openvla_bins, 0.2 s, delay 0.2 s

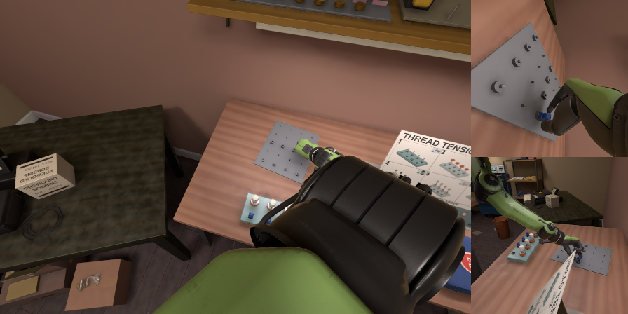R 315 -23 964, 42 4 91, -73 -57 37, 9, tips 15 30 124, 15 64 125, 7 44 74, -10 40 66. Base. Head -40 57. Camera 836, 0 -54 -84

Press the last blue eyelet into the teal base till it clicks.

128 128 128 128 128 128 0 128 130 128 129 126 128 128 128 128 128 128 128 128 128 128 128 128
